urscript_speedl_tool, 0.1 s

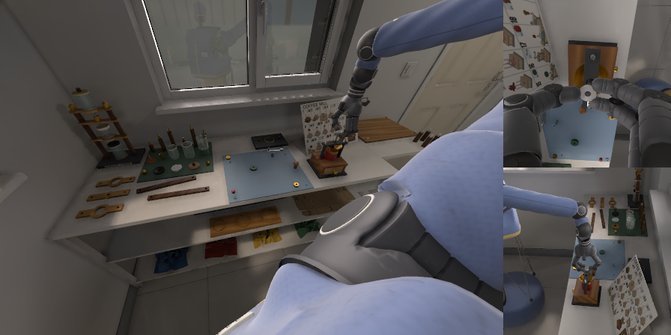R 417 410 714, -1 100 4, 17 4 -98, 14, tips 0 -21 158, 15 16 160, -15 16 160. Base. Camera 628, 0 66 75, 100 0 0

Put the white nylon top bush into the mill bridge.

speedl(in_tool([-0.005, 0.001, 0.009, 0.05, -0.04, 0.00]), a=5)
rq_move(255)
set_thumb([0.000, 0.000, 0.000])
set_index([0.000, 0.000, 0.000])
set_middle([0.000, 0.000, 0.000])
set_base([0.000, 0.000, 0.00])
